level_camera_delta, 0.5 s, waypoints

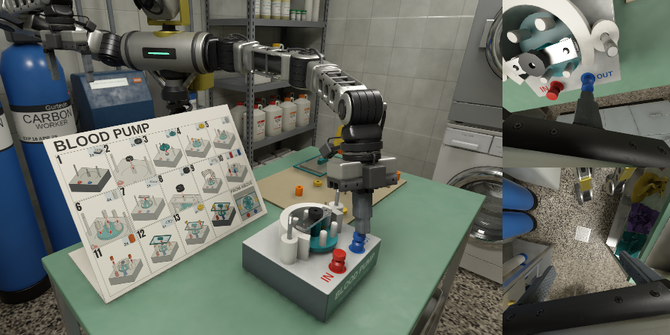R -505 126 918, 0 100 0, 96 0 -29, 110. L 203 319 475, 8 96 -27, 96 0 27, 0. Base. Camera 440, 0 40 92, 100 -1 0

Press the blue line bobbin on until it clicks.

R500500500500500500500 L500521500500500501501 B500500500
